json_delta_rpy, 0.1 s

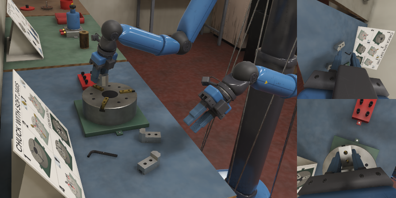R 556 -379 143, 5 -34 -94, -99 -15 0, 34. L 529 97 168, 74 -20 -65, 59 -27 76, 30. Base. Camera 1165 585 685, -59 -64 -49, -76 65 6

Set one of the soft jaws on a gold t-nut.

{"right": {"position": {"x": 2.1, "y": 1.8, "z": -0.2}, "rotation": {"roll": 0.0, "pitch": 0.0, "yaw": 0.2}, "grip": 0.25}}
